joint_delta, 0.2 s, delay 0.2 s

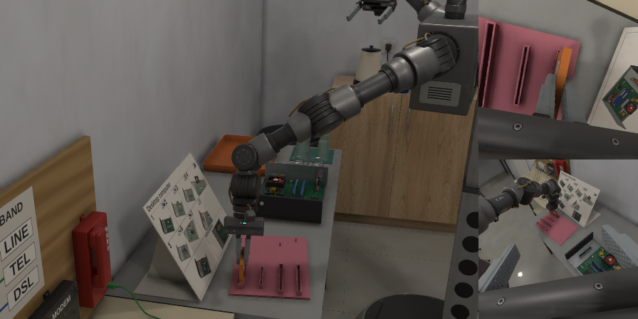R joints 123 30 -67 142 -51 -2 -27, 331 25 668, 26 83 -50, 95 -30 -1, 110. L joints 63 46 -111 28 -56 3 14, 453 719 70, -12 34 -93, 93 35 1, 9. Torso joints 861. Base. Camera -127 1975 893, 40 -85 -35, -90 -43 1

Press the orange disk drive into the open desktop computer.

R501501500501500500501500 L559566525631446429530491 B500500500
